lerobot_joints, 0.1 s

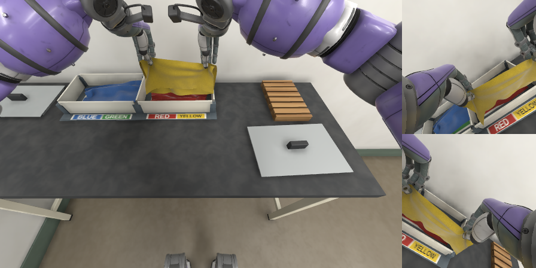R joints 115 22 -77 90 49 -83 64, 624 -13 218, 7 1 -100, 100 4 7, 0, tips 15 33 124, 21 47 124, 4 48 126, -13 47 122. L joints 103 41 -61 98 50 -83 47, 624 159 219, 7 0 -100, -100 4 -7, 0, tips 19 -45 122, 22 -58 124, 6 -50 125, -13 -51 122. Torso joints 401. Base. Head 0 54. Camera 169 0 470, 58 0 -81, 0 -100 0
{"right_j1.pos": 114.7, "right_j2.pos": 21.8, "right_j3.pos": -76.8, "right_j4.pos": 90.0, "right_j5.pos": 49.5, "right_j6.pos": -83.3, "right_j7.pos": 63.7, "right_grip.pos": 0, "right_thumb_x.pos": 15.0, "right_thumb_y.pos": 33.0, "right_thumb_z.pos": 124.1, "right_index_x.pos": 20.9, "right_index_y.pos": 46.8, "right_index_z.pos": 124.5, "right_middle_x.pos": 3.9, "right_middle_y.pos": 47.6, "right_middle_z.pos": 125.5, "right_ring_x.pos": -12.6, "right_ring_y.pos": 47.2, "right_ring_z.pos": 122.0, "left_j1.pos": 103.4, "left_j2.pos": 40.7, "left_j3.pos": -60.7, "left_j4.pos": 98.1, "left_j5.pos": 50.0, "left_j6.pos": -82.7, "left_j7.pos": 46.9, "left_grip.pos": 0, "left_thumb_x.pos": 18.8, "left_thumb_y.pos": -44.5, "left_thumb_z.pos": 122.1, "left_index_x.pos": 22.3, "left_index_y.pos": -58.4, "left_index_z.pos": 124.0, "left_middle_x.pos": 6.5, "left_middle_y.pos": -49.6, "left_middle_z.pos": 124.7, "left_ring_x.pos": -12.8, "left_ring_y.pos": -50.5, "left_ring_z.pos": 122.0, "t1.pos": 400.8, "forward.pos": 0.0, "left.pos": 0.0, "turn_left.pos": 0.0, "pan.pos": 0.1, "tilt.pos": 54.4}

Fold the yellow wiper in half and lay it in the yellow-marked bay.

{"right_j1.pos": 114.9, "right_j2.pos": 17.5, "right_j3.pos": -76.7, "right_j4.pos": 81.8, "right_j5.pos": 48.9, "right_j6.pos": -80.7, "right_j7.pos": 60.7, "right_grip.pos": 0, "right_thumb_x.pos": 19.9, "right_thumb_y.pos": 71.8, "right_thumb_z.pos": 105.0, "right_index_x.pos": 18.2, "right_index_y.pos": 25.7, "right_index_z.pos": 113.2, "right_middle_x.pos": 5.3, "right_middle_y.pos": 35.3, "right_middle_z.pos": 118.3, "right_ring_x.pos": -12.6, "right_ring_y.pos": 47.6, "right_ring_z.pos": 122.0, "left_j1.pos": 103.9, "left_j2.pos": 39.5, "left_j3.pos": -60.4, "left_j4.pos": 91.8, "left_j5.pos": 50.1, "left_j6.pos": -79.6, "left_j7.pos": 42.5, "left_grip.pos": 0, "left_thumb_x.pos": 20.1, "left_thumb_y.pos": -73.0, "left_thumb_z.pos": 105.7, "left_index_x.pos": 19.9, "left_index_y.pos": -42.2, "left_index_z.pos": 116.9, "left_middle_x.pos": 4.5, "left_middle_y.pos": -38.7, "left_middle_z.pos": 118.6, "left_ring_x.pos": -12.8, "left_ring_y.pos": -50.5, "left_ring_z.pos": 122.0, "t1.pos": 400.8, "forward.pos": -0.1, "left.pos": 0.0, "turn_left.pos": 0.0, "pan.pos": 0.0, "tilt.pos": 54.4}
